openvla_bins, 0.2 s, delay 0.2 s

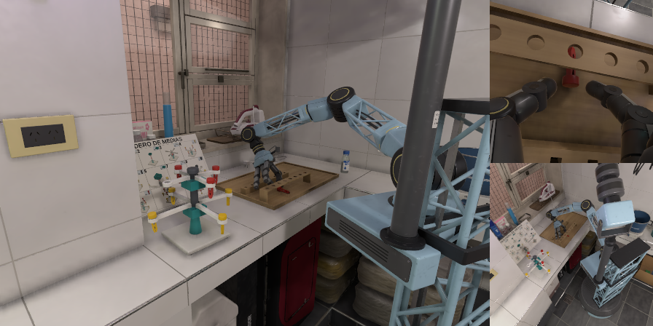R 151 98 1348, 43 86 -28, -60 4 -80, 37, tips 0 -31 176, 30 125 157, 0 29 178, -30 125 157. Base. Camera 503, 1 -96 -27

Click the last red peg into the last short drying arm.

129 130 127 128 128 128 36 128 128 128 128 128 128 128 126 127 128 128 128 128 128 128
